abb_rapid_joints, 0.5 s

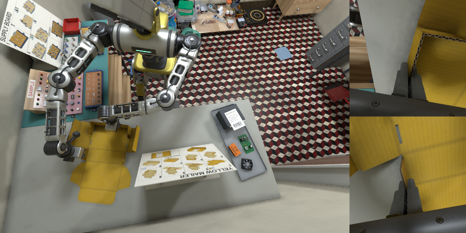R joints 89 23 -108 37 106 -75 10, 622 -277 52, 6 2 -100, -4 100 2, 2. L joints 81 -11 -93 63 83 -85 -13, 429 -128 41, 0 -1 -100, 100 5 0, 3. Torso joints 406. Base. Camera 626 207 935, -32 -2 -95, -14 99 3
T_ROB_R: MoveAbsJ [89.5,23.4,-108.3,36.9,105.5,-75.3,9.7], vmax, fine, tool0;
T_ROB_R: g_MoveTo 2.1;
T_ROB_L: MoveAbsJ [81.5,-11.3,-93.1,62.6,83.4,-84.5,-12.6], vmax, fine, tool0;
T_ROB_L: g_MoveTo 2.5;
Set_torso [406.1];
Set_base [0.0,0.0,0.0];

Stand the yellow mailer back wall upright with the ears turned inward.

T_ROB_R: MoveAbsJ [98.7,35.8,-117.5,70.0,92.0,-60.3,34.0], vmax, fine, tool0;
T_ROB_R: g_MoveTo 0.0;
T_ROB_L: MoveAbsJ [80.4,-11.8,-94.0,61.2,82.9,-83.9,-12.3], vmax, fine, tool0;
T_ROB_L: g_MoveTo 0.3;
Set_torso [403.8];
